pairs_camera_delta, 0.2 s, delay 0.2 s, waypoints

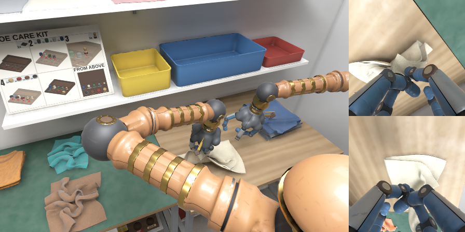R 316 96 1092, -19 68 71, -55 53 -65, 0, tips 0 -4 175, -21 0 142, 0 10 176, -72 0 179. L 121 151 1028, -8 61 79, -94 22 -27, 3, tips 0 6 176, -21 0 142, -1 -16 178, -72 0 179. Base. Camera 920, 1 -77 -64

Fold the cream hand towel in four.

R: position x=+5 y=+24 z=-6 rotation rx=+1.6 ry=+4.9 rz=+6.2 thumb thumb_x=+0 thumb_y=+9 thumb_z=-6 index index_x=+0 index_y=+0 index_z=+1 middle middle_x=+0 middle_y=-12 middle_z=-7 ring ring_x=+0 ring_y=+0 ring_z=+0 | L: position x=+0 y=+41 z=-18 grip=-3 thumb thumb_x=+0 thumb_y=-11 thumb_z=-7 index index_x=+0 index_y=+0 index_z=+1 middle middle_x=+1 middle_y=+13 middle_z=-7 ring ring_x=+0 ring_y=+0 ring_z=+0 | base forward=+0 left=+0 turn_left=+0.0
